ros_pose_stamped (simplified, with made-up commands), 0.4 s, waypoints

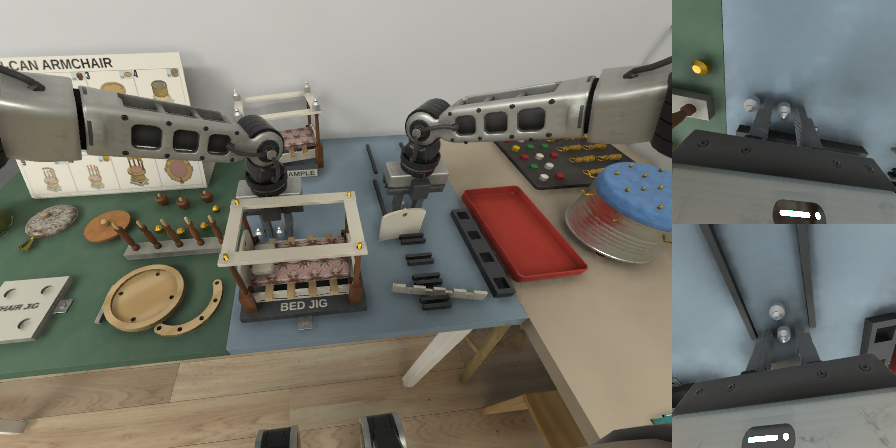R 511 -206 15, 0 0 -100, -1 -100 0, 30. L 488 67 15, 0 0 -100, -1 -100 0, 30. Base. Head -6 49. Camera 118 -9 444, 66 -7 -75, -11 -99 0
right_pose: {position: {x: 0.5114, y: -0.2060, z: 0.0151}, orientation: {x: -1.000, y: 0.005, z: 0.001, w: 0.001}}
right_gripper: {position: 0.0303}
left_pose: {position: {x: 0.4879, y: 0.0672, z: 0.0147}, orientation: {x: -1.000, y: 0.004, z: -0.001, w: 0.001}}
left_gripper: {position: 0.0305}
base: {forward: 0.0000, left: 0.0000, turn_left: 0.000}
head: {pan: -0.112, tilt: 0.851}

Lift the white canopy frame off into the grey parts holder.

right_pose: {position: {x: 0.4921, y: -0.1841, z: 0.1323}, orientation: {x: -0.996, y: -0.092, z: -0.001, w: 0.002}}
left_pose: {position: {x: 0.4860, y: 0.0815, z: 0.1395}, orientation: {x: -0.998, y: 0.061, z: -0.002, w: 0.000}}
